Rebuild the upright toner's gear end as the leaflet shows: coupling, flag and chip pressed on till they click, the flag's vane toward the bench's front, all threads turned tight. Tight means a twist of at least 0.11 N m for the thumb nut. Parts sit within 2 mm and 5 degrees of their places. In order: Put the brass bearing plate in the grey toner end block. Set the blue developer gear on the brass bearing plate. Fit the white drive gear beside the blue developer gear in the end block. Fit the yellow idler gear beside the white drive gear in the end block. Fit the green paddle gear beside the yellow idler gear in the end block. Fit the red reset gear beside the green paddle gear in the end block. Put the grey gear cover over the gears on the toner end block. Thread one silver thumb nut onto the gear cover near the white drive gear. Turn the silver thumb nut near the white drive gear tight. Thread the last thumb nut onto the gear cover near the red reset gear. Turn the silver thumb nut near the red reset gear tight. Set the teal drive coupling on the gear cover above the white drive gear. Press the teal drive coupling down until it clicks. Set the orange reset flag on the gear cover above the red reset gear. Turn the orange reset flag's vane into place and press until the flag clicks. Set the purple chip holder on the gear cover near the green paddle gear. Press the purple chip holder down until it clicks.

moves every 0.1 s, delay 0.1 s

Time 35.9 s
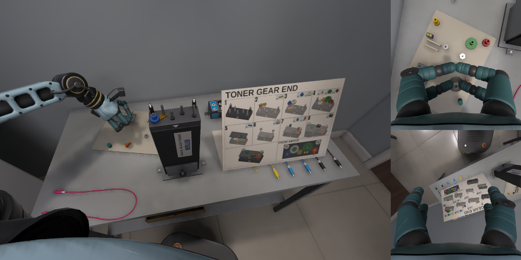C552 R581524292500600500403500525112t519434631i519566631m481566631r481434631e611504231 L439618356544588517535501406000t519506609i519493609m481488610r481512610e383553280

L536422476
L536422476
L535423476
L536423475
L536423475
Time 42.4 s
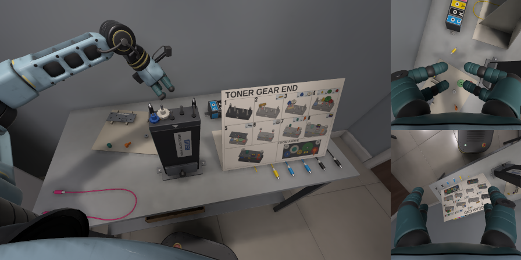C552 R581524292500600500403500525112t519434631i519566631m481566631r481434631e611504231 L477599371542589520544499410023t519520609i519480609m481481609r481520609e402554305

L489573538502495500500
L490570535502496500500
L493560526
L495546515502498501500
L498529506
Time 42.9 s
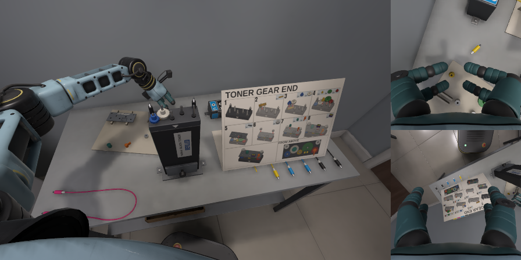C552 R581524292500600500403500525112t519434631i519566631m481566631r481434631e611504231 L473628387542588522549499413023t519520609i519480609m481481609r481520609e413565310

L499516501
L500507499501499500500
L500503499
hold
hold
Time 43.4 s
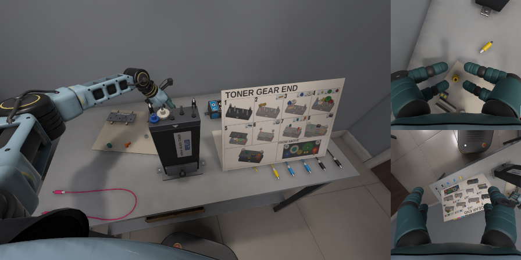C552 R581524292500600500403500525112t519434631i519566631m481566631r481434631e611504231 L473634388541588523550500413023t519520609i519480609m481481609r481520609e414566310

hold
L500506499
L500513500
L500518500
L500518499
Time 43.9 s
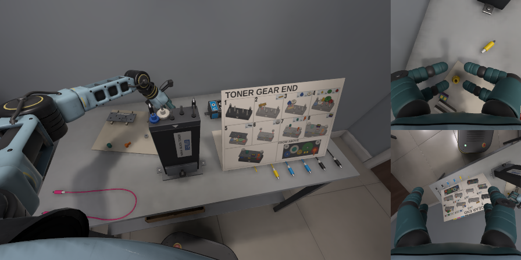C552 R581524292500600500403500525112t519434631i519566631m481566631r481434631e611504231 L473638388541588523550500413023t519520609i519480609m481481609r481520609e415568311

L500515499
L500513499
hold
L500504499
hold
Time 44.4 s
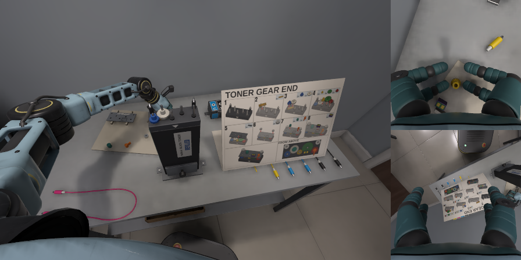C552 R581524292500600500403500525112t519434631i519566631m481566631r481434631e611504231 L473643388541588524550500413023t519520609i519480609m481481609r481520609e417571311

Lt500495500i500505500m500505500r500495500
hold
Lt500495500i500505500m500505500r500495500
Lt500495500i500505500m500505500r500495500
Lt500495500i500505500m500505500r500495500
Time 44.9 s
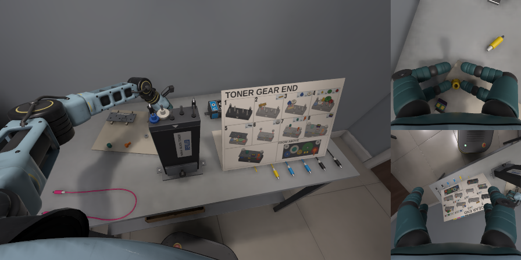C552 R581524292500600500403500525112t519434631i519566631m481566631r481434631e611504231 L473644388541588524550500413012t519513609i519486609m481486609r481514609e417571311

Lt500495500i500505500m500505500r500495500
Lt500495500i500505500m500500499r500501500
Lt500495500i500505500m500499500r500501500
Lt500495500i500505500
Lt500500499i500501499m500503499r500497499
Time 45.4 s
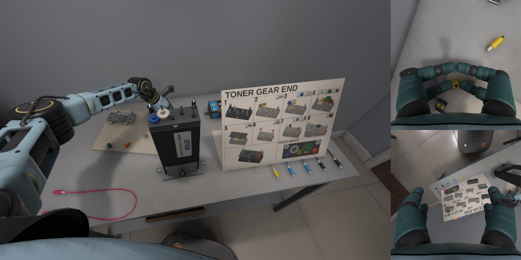C552 R581524292500600500403500525112t519434631i519566631m481566631r481434631e611504231 L473644388541588524550500413000t519506609i519492610m481487610r481514610e417571311

Lt500500498i500501498m500504498r500496498
hold
Lt500498498i500503497m500505497r500495497
Lt500498500i500503499m500505498r500495498
L500497499i500502499m500504498r500496498
L500489499t500499500
L500477498
L501464494500501500500
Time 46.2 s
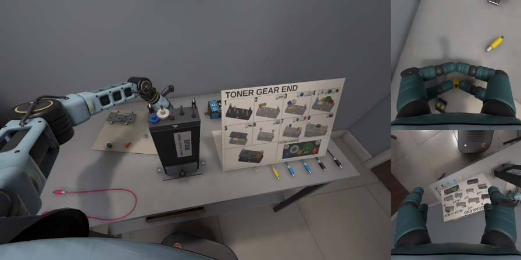C552 R581524292500600500403500525112t519434631i519566631m481566631r481434631e611504231 L473643388541588524550500413000t519506609i519493609m481489609r481512609e416570311

L503453488500502500500
L506443478500504500500
L509437469499506500500
L511432463499507500500
L511430461499507500500
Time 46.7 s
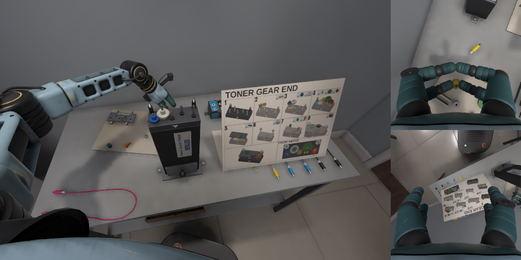C552 R581524292500600500403500525112t519434631i519566631m481566631r481434631e611504231 L475620381542588522546501411000t519506609i519493609m481489609r481512609e406560307

L511429460499507500500
L512429459499508500500e487476492
L512429459499508500500e490475494
L512428459499508500500
L512428460499508500500
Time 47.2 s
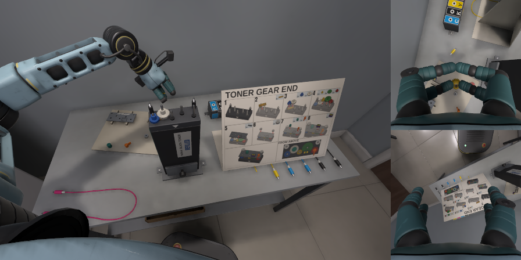C552 R581524292500600500403500525112t519434631i519566631m481566631r481434631e611504231 L480593366543588519538501407000t519506609i519493609m481489609r481512609e400552303

L512429459498508500500
L513432456499509500500
L515437451499509500500i500501499
L518453442499508500500
L520471433499508500500
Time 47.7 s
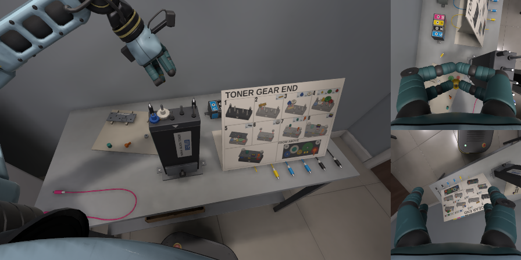C552 R581524292500600500403500525112t519434631i519566631m481566631r481434631e611504231 L486561345545588513526501403000t519506609i519493609m481489609r481512609e400542303

L520494432499507500500
L517509438499507500500e495497495
L512519458
L506521476
L502516491
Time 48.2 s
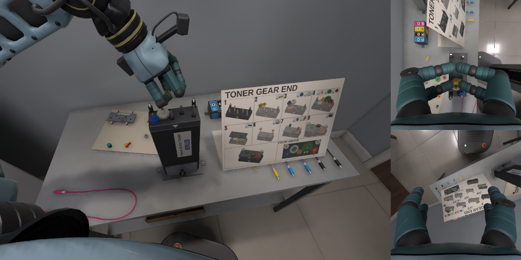C552 R581524292500600500403500525112t519434631i519566631m481566631r481434631e611504231 L493560322546588510518502402000t519506609i519493609m481489609r481512609e398540301

L500510496i500502499
hold
hold
hold
hold
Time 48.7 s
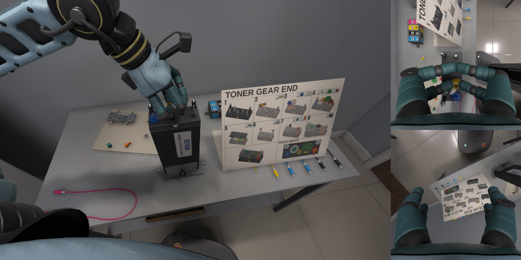C552 R581524292500600500403500525112t519434631i519566631m481566631r481434631e611504231 L493564320546588508517500401000t519506609i519493609m481489609r481512609e397541301

hold
L500500500
L501502500
L501504500
L500505499
L500505499
L500505499
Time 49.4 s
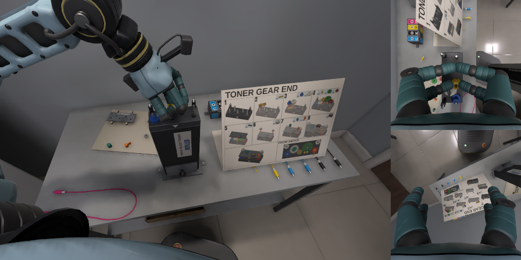C552 R581524292500600500403500525112t519434631i519566631m481566631r481434631e611504231 L493566320546588508517500401000t519506609i519493609m481489609r481512609e398542301

L500506499
L499506499
L499506499
L500505499
L500505499
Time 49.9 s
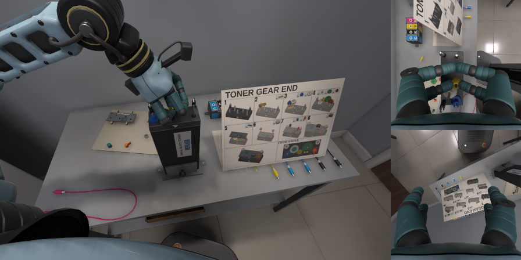C552 R581524292500600500403500525112t519434631i519566631m481566631r481434631e611504231 L493568320546588508517500401000t519506609i519493609m481489609r481512609e397543300

L500506499
L500506499
L500506499
L500504499
hold
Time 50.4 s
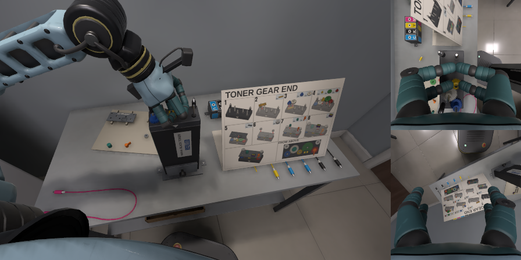C552 R581524292500600500403500525112t519434631i519566631m481566631r481434631e611504231 L494571320546588508517500401000t519506609i519493609m481489609r481512609e397544300

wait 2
Lt500500499i500501499m500503498r500497498
Lt500505500i500496500m500499499r500501499
Lt500510500i500491500m500495499r500504499
Lt500511501i500490501m500494500r500505500
Li500493500m500494500r500505500
L499500499t500503500i500496500m500497500r500503500
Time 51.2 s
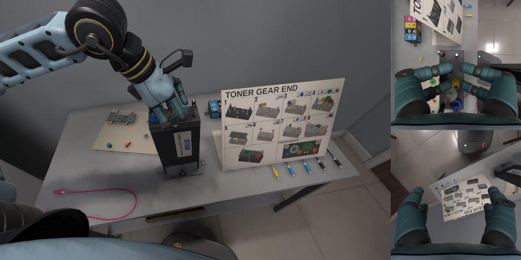C552 R581524292500600500403500525112t519434631i519566631m481566631r481434631e611504231 L494571320546588508517500401013t519515609i519486609m481485609r481515609e397544300

hold
hold
L500494498
L500484498
L497472502
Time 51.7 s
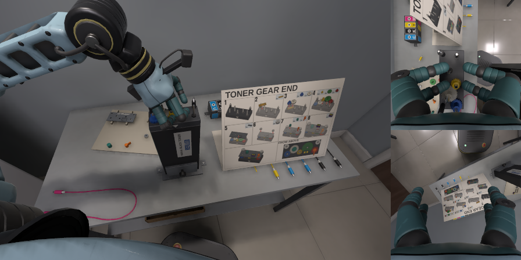C552 R581524292500600500403500525112t519434631i519566631m481566631r481434631e611504231 L493571320546588508517500401020t519518609i519482609m481482609r481518609e396544300

L493464508500501499500
L482466521t500501500i500499500m500499500r500501500
L469476537500502498500
L458494549500503497500t500502500i500498500m500498500r500501500
L454512555500504497500m500499500r500501500
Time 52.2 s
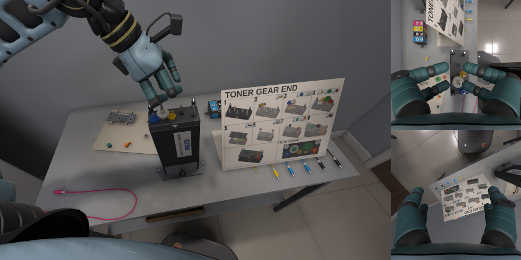C552 R581524292500600500403500525112t519434631i519566631m481566631r481434631e611504231 L487558329548588507515500401021t519519609i519481609m481481609r481519609e395542298

L458533549501504497500i500499500
L469554536501505497500e487513484
L480569523501504497500e485515483
L487578513501504497500
L490581509501504497500
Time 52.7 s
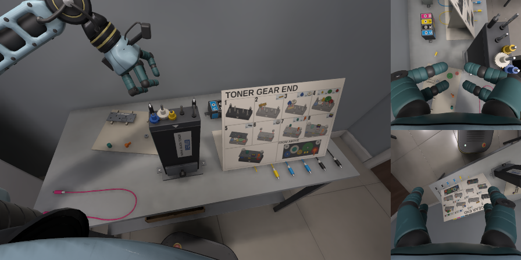C552 R581524292500600500403500525112t519434631i519566631m481566631r481434631e611504231 L473573345553585504509499400024t519520609i519480609m481481609r481520609e391547293

L491582508501504497500
L492582508501504497500
L492582507501503497500
L493579506501503497500
L494574505501503498500
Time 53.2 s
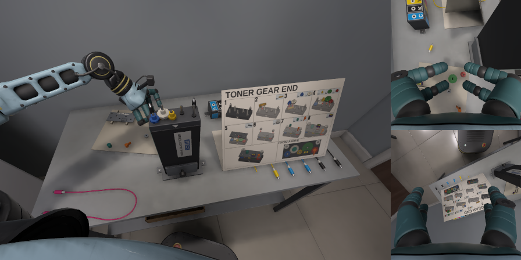C552 R581524292500600500403500525112t519434631i519566631m481566631r481434631e611504231 L470607350557582501503499400024t519520609i519480609m481481609r481520609e389555291

L495562503
L497545501
L499528499501500500500
L500515499
L500507499
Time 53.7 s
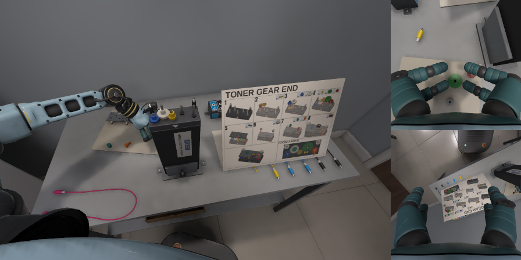C552 R581524292500600500403500525112t519434631i519566631m481566631r481434631e611504231 L468632352559581499500499400024t519520609i519480609m481481609r481520609e392562293

hold
hold
hold
L501506499e503499504
L501513500
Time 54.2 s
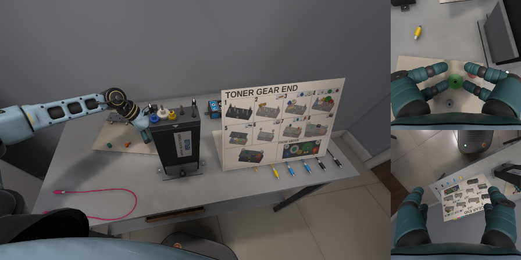C552 R581524292500600500403500525112t519434631i519566631m481566631r481434631e611504231 L468634352559581500500500400024t519520609i519480609m481481609r481520609e393563294

L501518500
L500518500
L501516499
L500513499
L500508499
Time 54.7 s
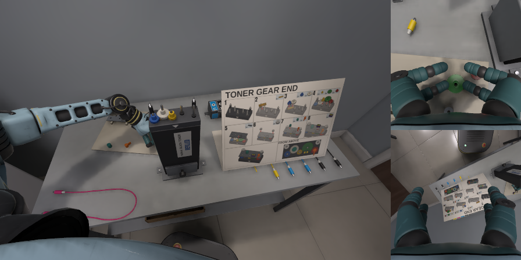C552 R581524292500600500403500525112t519434631i519566631m481566631r481434631e611504231 L468641352559581499500499400024t519520609i519480609m481481609r481520609e394565295

hold
hold
L500500499t500495500i500505500m500505500r500495500
hold
Lt500495500i500505500m500505500r500495500
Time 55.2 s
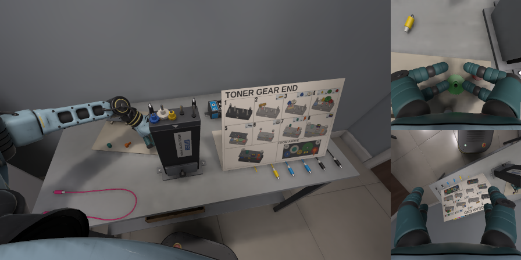C552 R581524292500600500403500525112t519434631i519566631m481566631r481434631e611504231 L468643352559581500500500400019t519517609i519482609m481483609r481518609e395566296

Lt500495500i500505500m500505500r500495500
Lt500495500i500505500m500505500r500495500
Lt500495500i500505500m500505500r500495500
Lt500495500i500505500m500499500r500501500
Lt500495500i500505500m500499499r500501499
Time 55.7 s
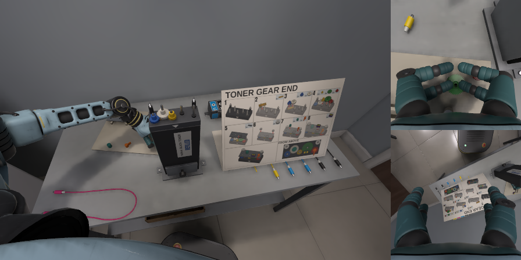C552 R581524292500600500403500525112t519434631i519566631m481566631r481434631e611504231 L468643352559581500500500400003t519509609i519490609m481488610r481513610e395566296

Lt500495500i500505500
Lt500500499i500501499m500503499r500497499
Lt500500498i500502497m500505497r500495497
Lt500501499i500501498m500504499r500496499
Lt500499499i500502498m500504498r500496498
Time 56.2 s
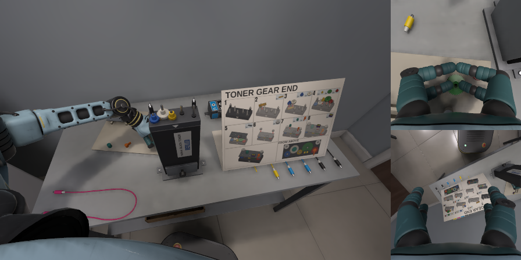C552 R581524292500600500403500525112t519434631i519566631m481566631r481434631e611504231 L468643352559581500500500400000t519507608i519493608m481488609r481512609e395566296

Li500501499m500503498r500497498
Lt500499500m500503499
hold
L500497499r500497499
L500488499
L500476499
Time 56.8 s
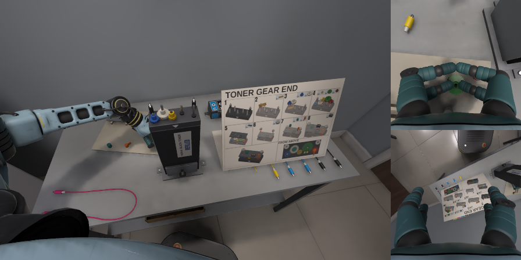C552 R581524292500600500403500525112t519434631i519566631m481566631r481434631e611504231 L468642352559581500500500400000t519507608i519493608m481488609r481512609e395565295

L502461498500498500500r500497498
L503449497500497500500
L505436495500494500500
L506426494500492500500
L508419492500490500500
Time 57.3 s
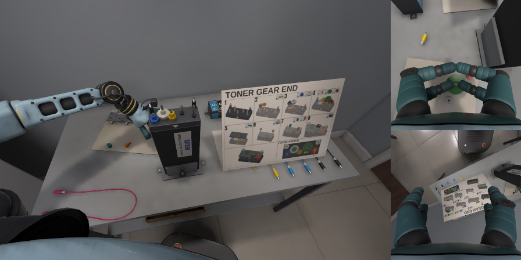C552 R581524292500600500403500525112t519434631i519566631m481566631r481434631e611504231 L469623351558581503505500400000t519507608i519493608m481488610r481512609e391560292

L508417492500489499500
L509416492500489499500
L509416492499489499500
L509415491499489500500
Re500500500 L510416491499488500500e505482507
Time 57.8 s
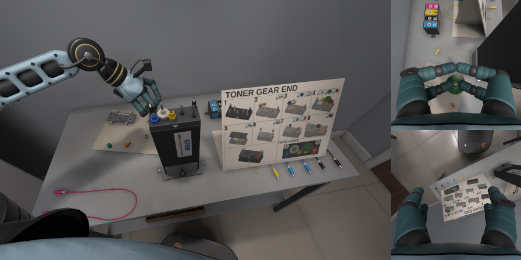C552 R581524292500600500403500525112t519434631i519566631m481566631r481434631e611504231 L472588348557581513521500402000t519507608i519493608m481488610r481512609e387552287

L515419486500487500500
L523425479500486500500
L538445466500487499500
L550469456500487499500
L555493452500489499500
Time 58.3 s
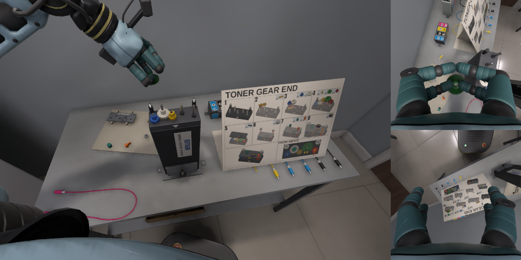C552 R581524292500600500403500525112t519434631i519566631m481566631r481434631e611504231 L484556338553581525542500409000t519507608i519493608m481488610r481512609e392543295

L551509455500491500500
L535518468500494499500
L519520482
L506516493
L501510497
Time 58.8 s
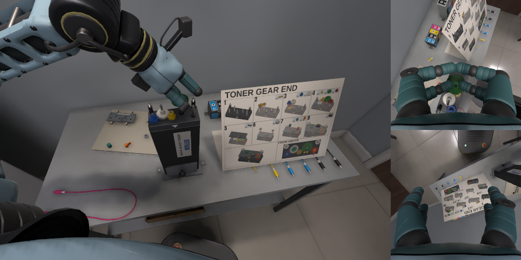C552 R581524292500600500403500525112t519434631i519566631m481566631r481434631e611504231 L498562326551581530550501413000t519507608i519493608m481488610r481512609e398542302

hold
hold
hold
hold
hold
hold
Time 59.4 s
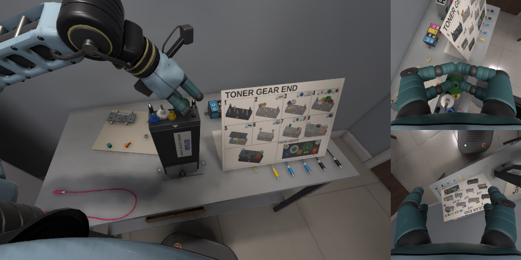C552 R581524292500600500403500525112t519434631i519566631m481566631r481434631e611504231 L499563326551581530550500413000t519507608i519493608m481488610r481512609e398542301

hold
L499500499
hold
hold
L499499499
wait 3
L499500500
L499502501
L499504501
L499505500
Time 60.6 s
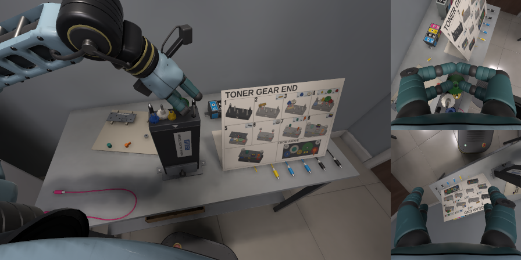C552 R581524292500600500403500525112t519434631i519566631m481566631r481434631e611504231 L498564326551581530550500413000t519507608i519493608m481488610r481512609e398543301

L499505499
L500505499
L500505499
L500506499
L500506499
